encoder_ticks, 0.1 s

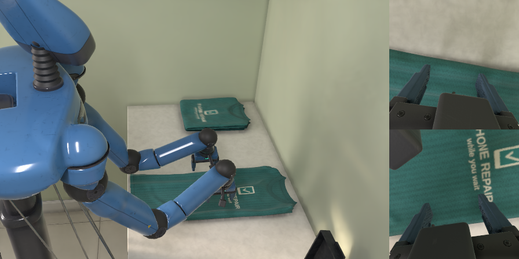R joints -19 28 82 15 -98 -56, 589 20 866, 10 31 -94, 98 -21 4, 84. L joints -8 26 86 -20 -107 80, 597 217 866, 10 31 -94, 98 -20 3, 83. Torso joints 642. Base. Camera 51 -1052 2049, 29 76 -58, 94 -34 4
1834,2366,2983,2224,933,1412,84,1958,2341,3023,1822,828,2957,83,642,0,0,2048

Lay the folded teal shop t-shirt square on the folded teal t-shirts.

1830,2355,2979,2228,936,1416,84,1950,2359,2974,1823,845,2971,83,642,0,0,2048
